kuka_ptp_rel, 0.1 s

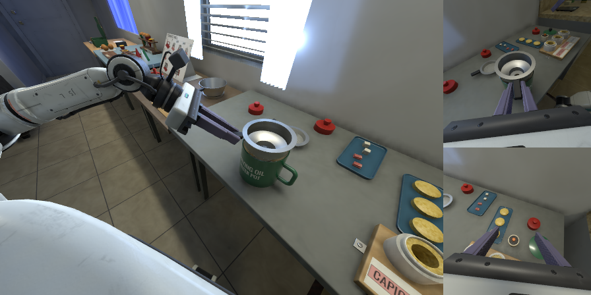R joints -11 69 63 132 -102 107 30, 368 -476 219, 67 -14 -73, -21 -98 0, 100. L joints 75 73 -63 126 -72 52 -17, 436 127 160, 33 -73 -60, -91 -41 0, 21. Torso joints 261. Base. Camera 145 33 413, 65 29 -70, 40 -91 0

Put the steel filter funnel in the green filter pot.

L: PTP_REL {A1 -1.06, A2 0.19, A3 -0.55, A4 0.33, A5 -0.80, A6 -1.11, A7 -0.43}
L: GRIP(0.0)
